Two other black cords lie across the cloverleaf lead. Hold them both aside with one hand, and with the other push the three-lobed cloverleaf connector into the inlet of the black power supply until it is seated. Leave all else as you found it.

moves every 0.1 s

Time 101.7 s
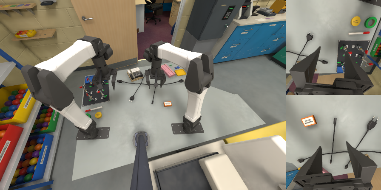C556 R522628353500600498400500493075 L450616338501600499400501494075

hold
R504501509502497500500 L510503504502502500500
R510503522505492500500 L526508510506506501500
R516504534507488501500 L541512516510509502500
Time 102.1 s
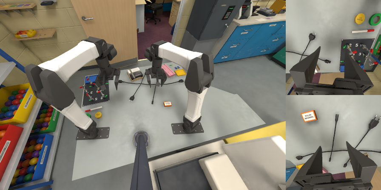C556 R524629356500600501401500488075 L454617340501600503400501497075

R519505541508486501500 L550514520513510503500
R519504543509484501500 L554514523514511502500
R518503542509483501500 L555514524514512502500
R519501542509483502500 L555514524514513502500
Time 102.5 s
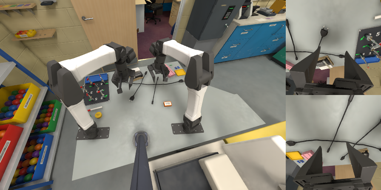C556 R531630371497599511405500468075 L473623348499598520401497512075

R520501543509484502500 L555514522514513502500
R520501542509485502500 L556515522514513502500
R518503539508485502500 L556516522514513503500
R514504534507487502500 L556516523514513503500
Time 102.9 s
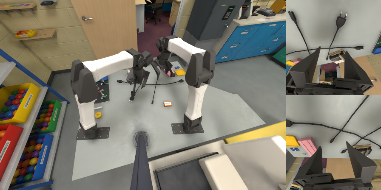C556 R539630387490597522415504447075 L497629358502592540405489529075

R511504529506489502500 L556516522514513503500
R507503521504492501500 L554515521514513502500
L552516520514513502500
R500501506 L547517518513512502500
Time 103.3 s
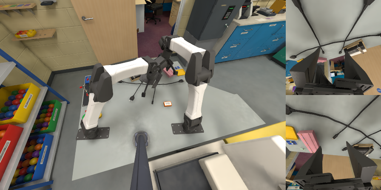C556 R541630393488596526420506440075 L517634366508583555411480542075

L540520514510509502500
L525523508506505502500
L513528504503503502500
L504524501501501502500
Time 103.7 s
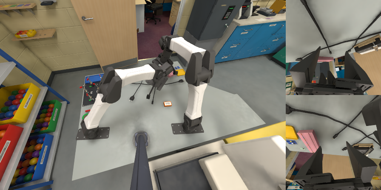C556 R541630394487596526420506441075 L525642369510579560414476546075

hold
L498510500
hold
hold
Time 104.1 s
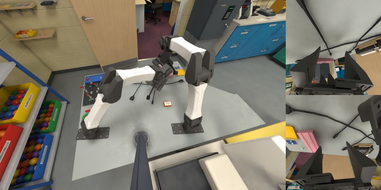C556 R541630394487596526420506441075 L525644369510579560414476546075

L500509499499500499500
L502513499497499494500
L500515497497499493500
L495512499
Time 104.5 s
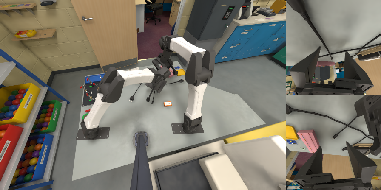C556 R541630394487596526420506441075 L525650368514580558413482546075

L489504500500500497500
L482503499
L475503499
L472504498
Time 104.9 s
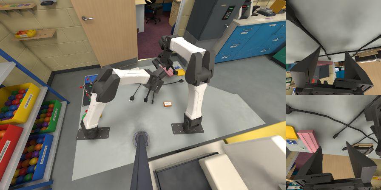C556 R541630394487596526420506441075 L521650368517579559412485545075

L471504498
L470503497
L469504496
L469504496
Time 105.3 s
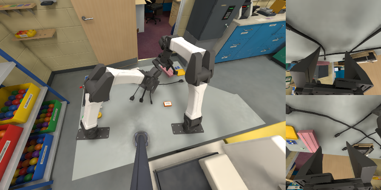C556 R541630394487596526420506441075 L514650368518579559412485545075

L469504496
L469503496
L469502496
L469502495
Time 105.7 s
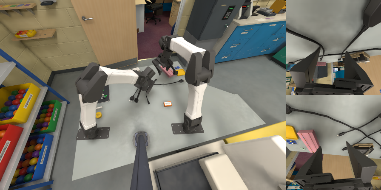C556 R541630394487596526420506441075 L504650367517579559412485545075

L473503495497500501500
L476505495495501497500
L481507495493501492500
L484509495490501489500
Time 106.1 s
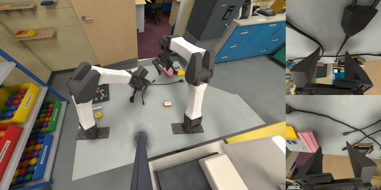C556 R541630394487596526420506441075 L499651367523580556412493546075

L489509495491501490500
hold
hold
hold
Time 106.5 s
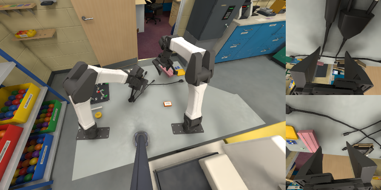C556 R541630394487596526420506441075 L498652367532580551412505548075

hold
hold
hold
hold
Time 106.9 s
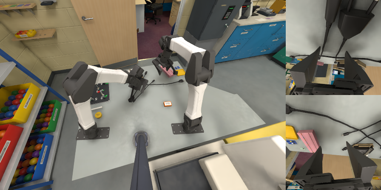C556 R541630394487596526420506441075 L498652367532580551412505548075

L491514492496499503460
L489521490494499505460
L491521488493500504460
L490521488494501505460
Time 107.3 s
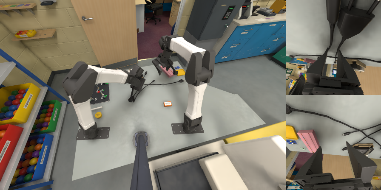C556 R541630394487596526420506441075 L497653367532580551412505547031

L489521489494500505469
hold
hold
hold
hold
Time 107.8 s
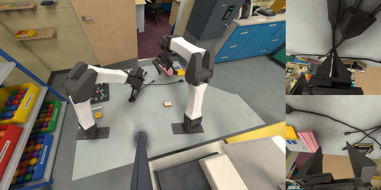C556 R541630394487596526420506441075 L498652367533580551412506548005

hold
hold
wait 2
R484500501503495501460 L487510483498500504500
R468498499506491501460 L487500476501501501500
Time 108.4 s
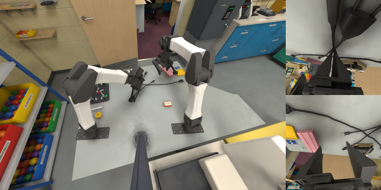C556 R540630394487595527421506439068 L499652366534579552412506548005

R453501497507487500460 L481497468501502501500
R444503494507484500475 L481496466500503501500
R439502494508483501500 L483493468501504500500
R438502493509483501500 L485490469502504499500
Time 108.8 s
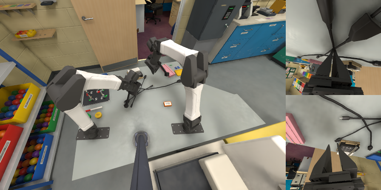C556 R519630392479592533433512426022 L492651354535579551414506550005

R439504494509483501500 L487489470504507498500
R438506496509483500500 L487489471505511497500
R440507496510482500500 L489491475505512497500
R440508494511482501500 L491492478504510497500
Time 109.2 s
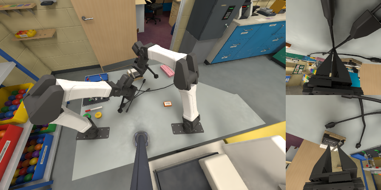C556 R496631389470587538451520415022 L487647343543575550420506560005

R442510492511481502500 L495495486
R443513492510482501500 L498498493502504500500
R448517491509481501500
R453520492508482500500 L500500498501502500500
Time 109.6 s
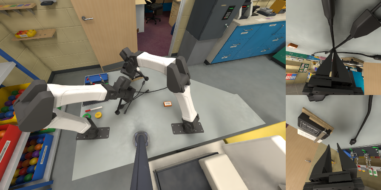C556 R477634386459581541469530410022 L486646340546573550423506563005

R461521497506487500500
R469524502504493500500
R477525505502497500500
R486523508
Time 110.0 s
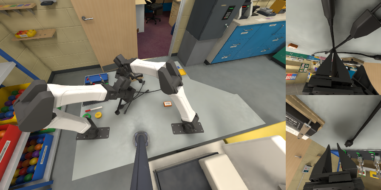C556 R463642385453578540482536408022 L486646340546573550423506563005

R492515506
hold
R497503503
hold
hold
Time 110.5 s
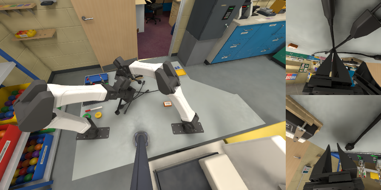C556 R462646386452578540482536408022 L486646340546573550423506563005

R494504490499506499500 L498495497507502495500
R491506477498513497500 L497491496513503490500
R489506469497517496500 L497490493516503487500
R488507469497517497500 L500491494515503487500
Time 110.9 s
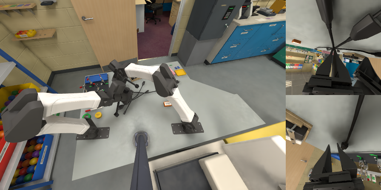C556 R459646378462581545469534411022 L485644338556559559425506566005

R490506474498516498500 L500494495511503491500
R493506478498513498500
R496505486499508498500
hold
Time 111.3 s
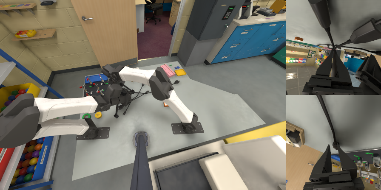C556 R457647371469582548456533416022 L485643337559552561426506567005

hold
hold
hold
hold
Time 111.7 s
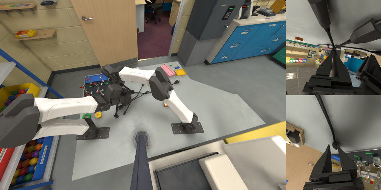C556 R456647370469582548457533416022 L485643337559552561426506567005

R499512501499503498500
R498520502499505498500
R498523505499505499500
R500519507
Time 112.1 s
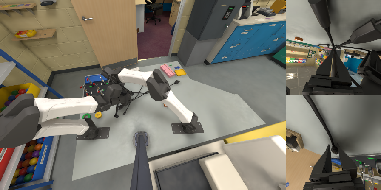C556 R456652371472583548453532418022 L485643337559552561426506567005

R498512506
hold
R499511505
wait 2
R501516502499501499478
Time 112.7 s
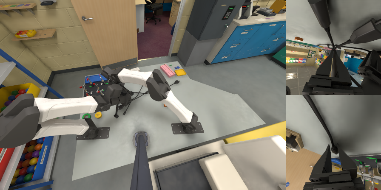C556 R456652371472583548453532418022 L485643337559552561426506567005

R503521501498501498500
R504522501
hold
hold
hold
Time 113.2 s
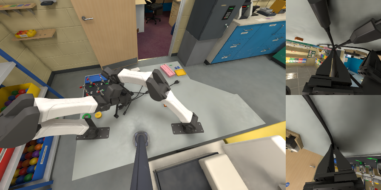C556 R456652371472583548453532418007 L485643337559552561426506567005

hold
hold
R502501508500493500500
R501484516501486502500
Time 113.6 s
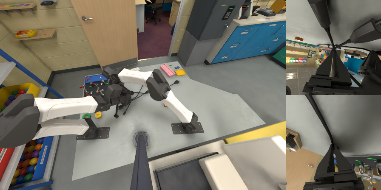C556 R455652372470583548456532416007 L485643337559552561426506567005

R502474521502482503500
R502467523502481504500
R502469525502480504500
R502474526502480503500
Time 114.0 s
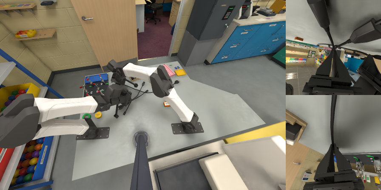C556 R457647381458583536481531407007 L485643337559552561426506567005

R502470527505481504500
R502468529508481505500
R505476528509482504500
R505482528510483504500
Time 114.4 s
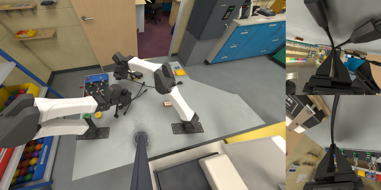C556 R459641390447579531503538408007 L485643337559552561426506567005

R506485529511483504500
R508488530511482504500
R509493533510482504500
R510496536511483503500
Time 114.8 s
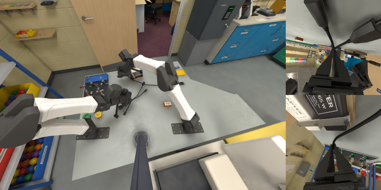C556 R461641399437574523523546414007 L485643337559552561426506567005

R511498539512483503500
R513500542513483502500
R520501541512485502500
R527502538511487501500
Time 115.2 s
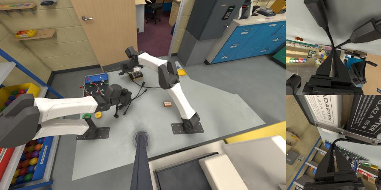C556 R463640407428568513541557428007 L485643337559552561426506567005

R541500535507494498500
R555498537504502495500
R566498534500508492500
R566497524497508492500
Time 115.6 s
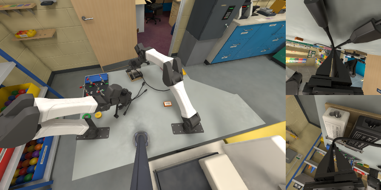C556 R480640416430570511544555429007 L485643337559552561426506567005

R557493513497505494500
R549488507497503495500
R547490505497502496500
R547494506496502497500
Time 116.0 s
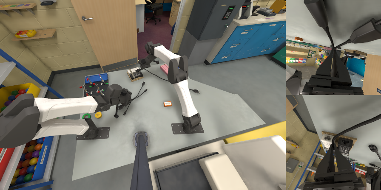C556 R498642419436576509544546423007 L485643337559552561426506567005

R546495507495503497500
R544495507495504497500
R534504504495506498500
R523516498495508498500
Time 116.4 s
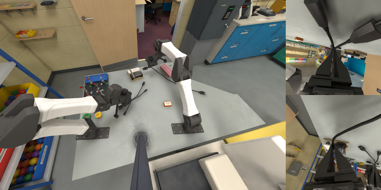C556 R514641422440579508541540418007 L485643337559552561426506567005

R510521493495507498500
R501515492497504498500
R497501497
hold
